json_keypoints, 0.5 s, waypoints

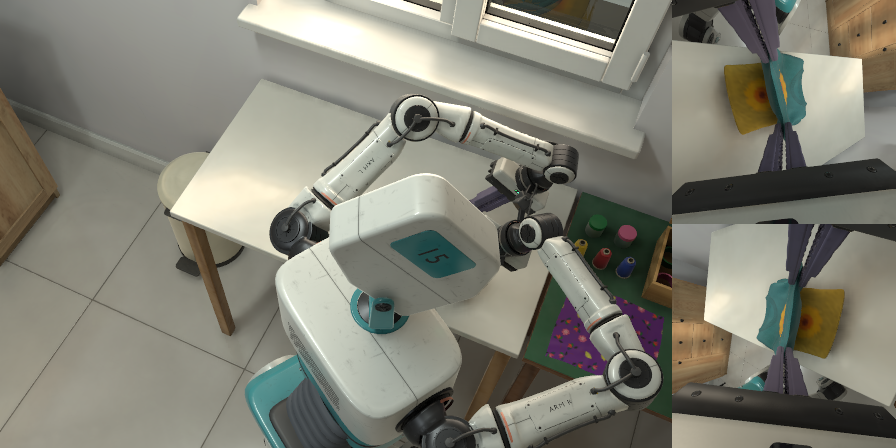R 337 98 167, -27 48 -84, 51 -66 -55, 3. L 444 174 168, -36 41 -84, -45 71 54, 6. Base. Camera -269 -416 1541, 27 45 -85, 84 -54 -1
{"right": {"points": [369.2, 40.5, 267.2, 331.1, 105.9, 173.4, 343.1, 90.4, 160.7]}, "left": {"points": [487.1, 124.5, 267.9, 437.9, 183.2, 174.6, 449.7, 164.8, 160.4]}, "base": [0.0, 0.0, 0.000]}

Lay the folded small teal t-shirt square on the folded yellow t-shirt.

{"right": {"points": [389.3, 10.8, 218.4, 349.2, 78.3, 126.8, 361.0, 63.4, 113.7]}, "left": {"points": [506.9, 93.9, 218.2, 456.4, 155.0, 127.3, 467.6, 137.7, 112.9]}}
